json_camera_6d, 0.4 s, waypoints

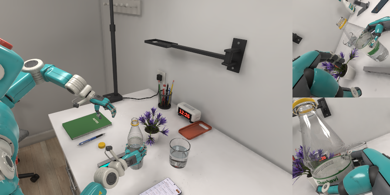R -39 181 715, 6 -32 95, 98 -15 -11, 50, tips 16 1 83, 12 61 84, 2 59 83, -9 58 80, -18 56 72. L -154 72 746, 23 89 39, -97 16 19, 45, tips 10 -3 82, 15 -58 83, 4 -58 83, -7 -27 43, -14 -25 39. Camera 1334, 2 -89 -45
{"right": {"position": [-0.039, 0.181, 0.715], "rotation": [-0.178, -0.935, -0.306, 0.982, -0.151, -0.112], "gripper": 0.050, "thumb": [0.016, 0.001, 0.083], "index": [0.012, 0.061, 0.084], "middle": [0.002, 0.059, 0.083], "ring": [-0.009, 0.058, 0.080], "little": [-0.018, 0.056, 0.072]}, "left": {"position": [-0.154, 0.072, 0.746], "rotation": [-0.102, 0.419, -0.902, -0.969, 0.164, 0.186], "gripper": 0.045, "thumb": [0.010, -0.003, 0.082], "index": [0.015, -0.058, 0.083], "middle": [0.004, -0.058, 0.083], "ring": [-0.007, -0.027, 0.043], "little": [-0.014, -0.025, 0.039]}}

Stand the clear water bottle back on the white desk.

{"right": {"position": [-0.040, 0.183, 0.716], "rotation": [-0.175, -0.933, -0.314, 0.983, -0.147, -0.112], "gripper": 0.035, "thumb": [0.016, 0.040, 0.075], "index": [0.013, 0.044, 0.084], "middle": [0.003, 0.047, 0.081], "ring": [-0.008, 0.054, 0.080], "little": [-0.018, 0.056, 0.072]}, "left": {"position": [-0.155, 0.072, 0.746], "rotation": [-0.102, 0.419, -0.902, -0.969, 0.164, 0.186], "gripper": 0.045, "thumb": [0.010, -0.003, 0.082], "index": [0.015, -0.058, 0.083], "middle": [0.004, -0.058, 0.083], "ring": [-0.007, -0.027, 0.043], "little": [-0.014, -0.025, 0.039]}}
